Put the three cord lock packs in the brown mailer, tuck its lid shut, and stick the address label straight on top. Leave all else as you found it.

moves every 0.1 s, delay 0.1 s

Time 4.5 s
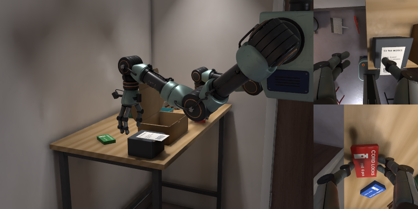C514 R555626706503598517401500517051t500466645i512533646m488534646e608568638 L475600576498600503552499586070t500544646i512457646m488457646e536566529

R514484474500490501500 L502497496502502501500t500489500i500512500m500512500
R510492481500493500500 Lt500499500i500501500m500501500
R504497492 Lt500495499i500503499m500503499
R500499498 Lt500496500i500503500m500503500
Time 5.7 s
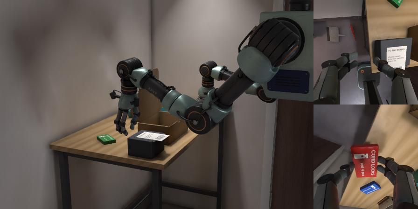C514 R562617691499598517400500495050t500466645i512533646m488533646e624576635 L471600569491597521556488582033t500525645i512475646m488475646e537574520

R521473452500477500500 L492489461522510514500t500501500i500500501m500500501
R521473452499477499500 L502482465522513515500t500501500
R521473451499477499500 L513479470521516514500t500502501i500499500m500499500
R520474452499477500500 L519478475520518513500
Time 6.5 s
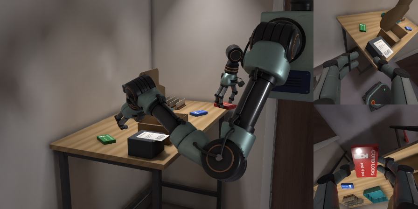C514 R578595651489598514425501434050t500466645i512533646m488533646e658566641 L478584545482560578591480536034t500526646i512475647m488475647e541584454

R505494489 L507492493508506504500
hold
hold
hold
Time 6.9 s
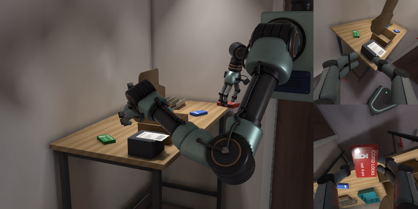C514 R580593647488599512429500429050t500466645i512533646m488533646e663559644 L481581543486551585594481527034t500526646i512475647m488475647e542577439

hold
hold
hold
R502499500
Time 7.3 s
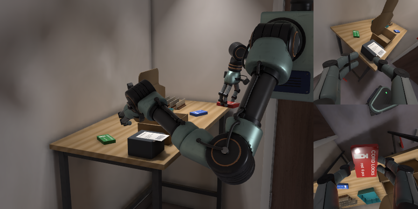C514 R580593647488599512429500429050t500466645i512533646m488533646e663558644 L481581543486551585594481527034t500526646i512475647m488475647e542577439

L501499499
hold
hold
hold
B502499505
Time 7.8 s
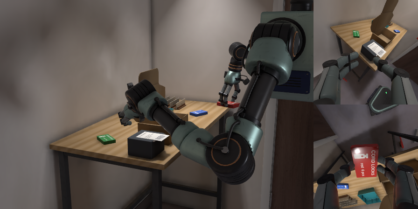C514 R580593647488599512429500429050t500466645i512533646m488533646e664557645 L481581543486551585594481527034t500526646i512475647m488475647e542577438

B507497518
R500499500 B515495535
L499501501 B521493548
B526492559
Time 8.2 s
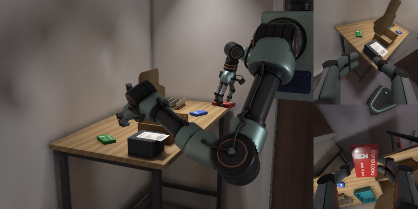C514 R572593647487599511433499426050t500466645i512533646m488533646e655558649 L479581537481551584593481532034t500526646i512475647m488475647e544577437

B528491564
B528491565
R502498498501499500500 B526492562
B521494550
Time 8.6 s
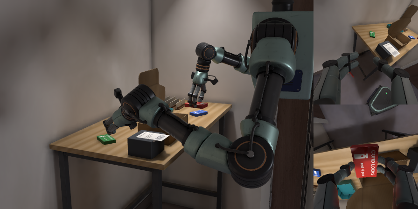C514 R539593645486599508448500414050t500466645i512533646m488533646e621558663 L469582520466551579585481549034t500526646i512475647m488475647e553577433

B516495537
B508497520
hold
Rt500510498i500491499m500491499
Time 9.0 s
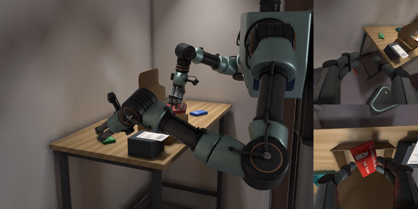C514 R520593640485599507460500409037t500473644i512528645m488528645e599558667 L465582507457551575579481559034t500526646i512475647m488475647e559577431

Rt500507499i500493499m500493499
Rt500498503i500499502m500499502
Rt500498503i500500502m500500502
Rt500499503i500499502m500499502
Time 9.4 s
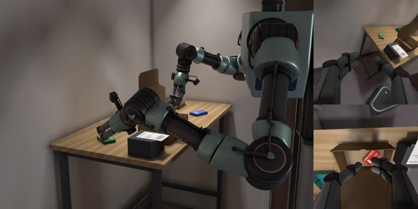C514 R521593640484599507460500409021t500482643i512520645m488520645e599558667 L466581507457551575579481559034t500526646i512475647m488475647e559577431

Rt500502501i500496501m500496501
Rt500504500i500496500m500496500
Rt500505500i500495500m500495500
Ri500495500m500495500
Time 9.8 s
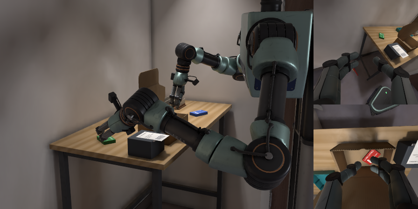C514 R521593640485599507460500409019t500482645i512518647m488518647e599558667 L466582507457551575579481559034t500526646i512475647m488475647e559577431

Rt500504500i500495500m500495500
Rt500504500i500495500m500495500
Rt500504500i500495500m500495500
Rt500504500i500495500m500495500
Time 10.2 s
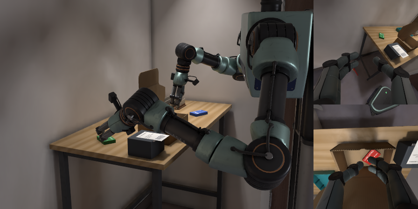C514 R521593640485599507460500409008t500487645i512512647m488512647e599558667 L465582507457551575579481559034t500526646i512475647m488475647e559577431

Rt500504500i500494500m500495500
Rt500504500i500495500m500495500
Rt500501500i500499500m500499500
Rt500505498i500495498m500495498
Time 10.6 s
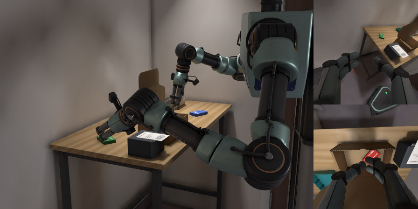C514 R521593640485599507460500409000t500492645i512506647m488506647e599558667 L466582507457551575579481559034t500526646i512475647m488475647e559577431

R501498502500503500500t500505498 Lt500506500i500494500m500494500
R502494509500510500500t500491501i500510501m500510501 Lt500514500i500486500m500486500
R502489518500519500500t500474502i500526502m500530502 Lt500521500i500479500m500479500
R502484527500529500500t500462501i500539501m500535501 Li500483500m500483500
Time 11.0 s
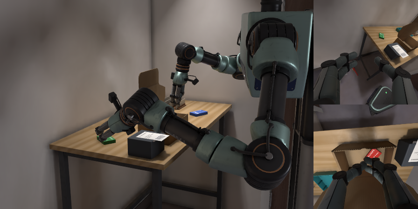C514 R521592642485599508453501412000t500493645i512505646m488506646e600555669 L465582507457551575579481559045t500532646i512470647m488470647e559577431

R502480533500536500500t500470500i500529500m500526500
R502479536500539501500t500481498i500521498m500520498
R501478538500541501500t500491499
R502478537500541500500m500507499
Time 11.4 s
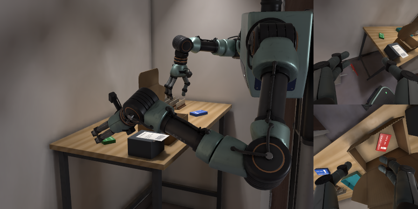C514 R522584656491599515416501446068t500456646i512542648m488540647e600530677 L465582507457551575579481559077t500548646i512453647m488453647e559577431

R502480538500541500500
R503485543500540500500
R505493547500540500500
R508500551501539500500
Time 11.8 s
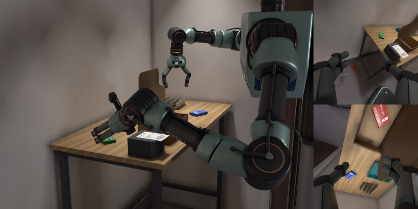C514 R522576673501599516400500505078t500452645i512547646m488547646e599526678 L465582507457551575579481559078t500548646i512453647m488453647e559577431

R510508553501536500500
R514517553501532500500
R518525549501526500500
R522529545502518500500
